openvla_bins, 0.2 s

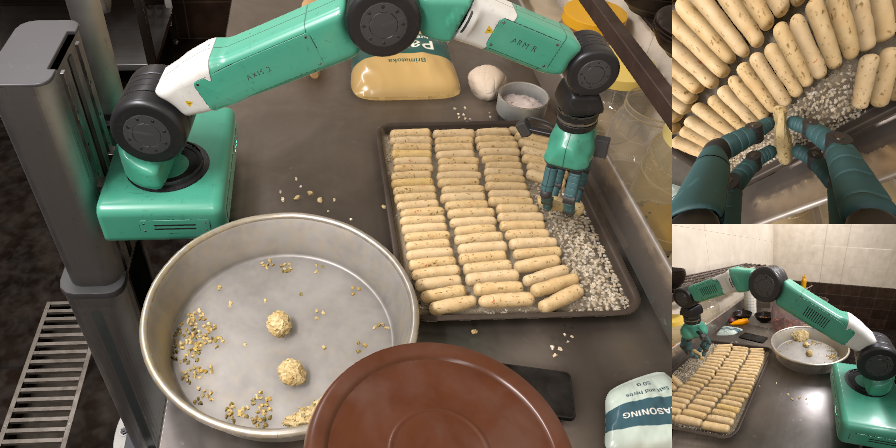R 380 -40 1069, 9 76 65, 51 -59 62, 12, tips 18 -17 147, 18 11 149, -18 17 147, -18 -17 147. Camera 784, 1 -72 -70

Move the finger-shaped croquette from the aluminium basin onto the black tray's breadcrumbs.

141 130 141 128 128 128 20 128 128 128 128 128 128 128 128 128 128 128 128
